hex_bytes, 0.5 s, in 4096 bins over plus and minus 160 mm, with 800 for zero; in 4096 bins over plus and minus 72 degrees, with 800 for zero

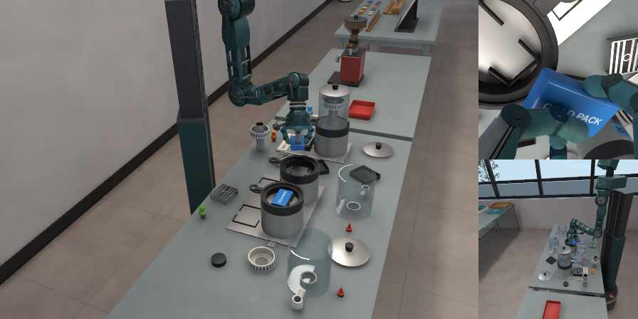R 181 811 1372, 3 98 18, 8 -18 98, 44, tips 0 19 125, 31 18 153, -31 18 153. Base. Camera 1008, -3 54 84, 100 5 0

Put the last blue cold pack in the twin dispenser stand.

7E54018CE7A97B29ECCED800800800800800800800800800800800800
